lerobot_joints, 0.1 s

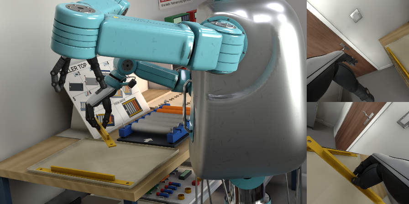R joints 21 36 -15 114 42 -78 3, 474 -250 118, 0 0 -100, 90 43 0, 3, tips 15 37 124, 21 55 125, 4 55 125. L joints 110 33 -85 129 71 -95 93, 412 89 336, 0 0 -100, -100 0 0, 96, tips 15 12 123, 21 -106 124, 4 -106 125. Torso joints 363. Base. Camera -1 1318 623, 18 -95 -26, -98 -16 -8
{"right_j1.pos": 21.3, "right_j2.pos": 36.3, "right_j3.pos": -14.7, "right_j4.pos": 113.7, "right_j5.pos": 41.7, "right_j6.pos": -78.3, "right_j7.pos": 2.6, "right_grip.pos": 3, "right_thumb_x.pos": 15.3, "right_thumb_y.pos": 37.0, "right_thumb_z.pos": 123.8, "right_index_x.pos": 21.2, "right_index_y.pos": 54.7, "right_index_z.pos": 125.0, "right_middle_x.pos": 4.2, "right_middle_y.pos": 55.4, "right_middle_z.pos": 125.3, "left_j1.pos": 109.6, "left_j2.pos": 33.5, "left_j3.pos": -85.4, "left_j4.pos": 128.5, "left_j5.pos": 70.6, "left_j6.pos": -95.3, "left_j7.pos": 93.4, "left_grip.pos": 100, "left_thumb_x.pos": 15.2, "left_thumb_y.pos": 12.0, "left_thumb_z.pos": 123.1, "left_index_x.pos": 21.2, "left_index_y.pos": -105.7, "left_index_z.pos": 124.2, "left_middle_x.pos": 4.1, "left_middle_y.pos": -106.2, "left_middle_z.pos": 125.3, "t1.pos": 362.6, "forward.pos": 0.0, "left.pos": 0.0, "turn_left.pos": 0.0}

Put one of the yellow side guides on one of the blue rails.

{"right_j1.pos": 17.3, "right_j2.pos": 36.6, "right_j3.pos": -11.0, "right_j4.pos": 116.8, "right_j5.pos": 36.4, "right_j6.pos": -79.7, "right_j7.pos": 10.1, "right_grip.pos": 0, "right_thumb_x.pos": 16.4, "right_thumb_y.pos": 51.2, "right_thumb_z.pos": 118.6, "right_index_x.pos": 20.3, "right_index_y.pos": 44.8, "right_index_z.pos": 121.1, "right_middle_x.pos": 4.8, "right_middle_y.pos": 49.6, "right_middle_z.pos": 122.6, "left_j1.pos": 109.6, "left_j2.pos": 33.4, "left_j3.pos": -85.5, "left_j4.pos": 128.5, "left_j5.pos": 70.5, "left_j6.pos": -95.3, "left_j7.pos": 93.4, "left_grip.pos": 100, "left_thumb_x.pos": 15.2, "left_thumb_y.pos": 12.0, "left_thumb_z.pos": 123.1, "left_index_x.pos": 21.2, "left_index_y.pos": -105.7, "left_index_z.pos": 124.2, "left_middle_x.pos": 4.1, "left_middle_y.pos": -106.2, "left_middle_z.pos": 125.3, "t1.pos": 362.8, "forward.pos": 0.0, "left.pos": -0.1, "turn_left.pos": 0.0}
